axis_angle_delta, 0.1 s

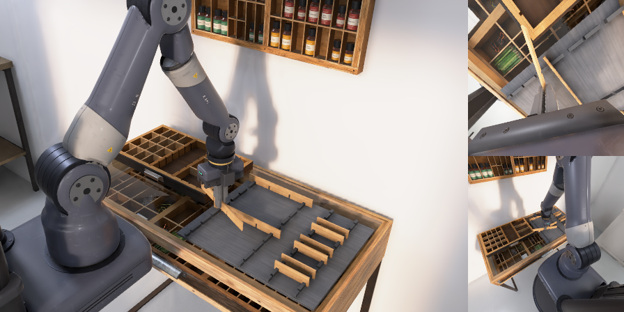R 421 -79 66, 0 -1 -100, 93 -38 0, 3. Base. Camera -343 -670 780, 70 50 -51, 60 -80 3

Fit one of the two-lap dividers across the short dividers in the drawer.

position: 2.1 2.4 0.0; rotation: 0.04 -0.02 -1.00 9.5; gripper: 0.0
base: 0.0 0.0 0.0
